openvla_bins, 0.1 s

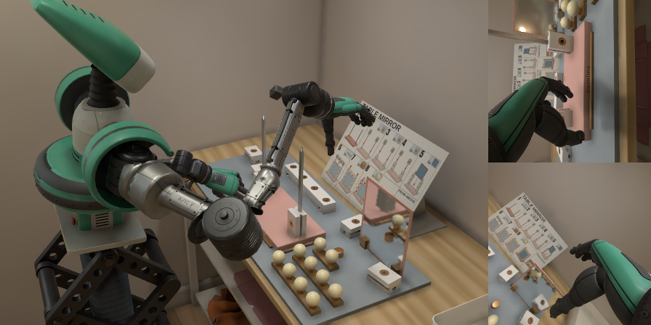R 242 -64 1347, 33 74 58, 66 -62 42, 96, tips 15 -12 123, 21 106 124, 4 106 125, -13 107 122, -28 104 102. L -28 110 1727, 29 42 86, -93 -11 36, 64, tips 15 -7 124, 24 -86 126, 6 -86 125, -10 -40 66, -22 -39 59. Base. Camera 1026, -2 -87 -49

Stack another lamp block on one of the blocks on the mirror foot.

128 128 128 128 128 128 255 128 128 128 128 128 128 128 128 128 128 128 128 128 128 128 123 117 144 116 118 126 172 128 128 128 128 128 128 128 128 128 128 128 128 128 128 128 128 128 128
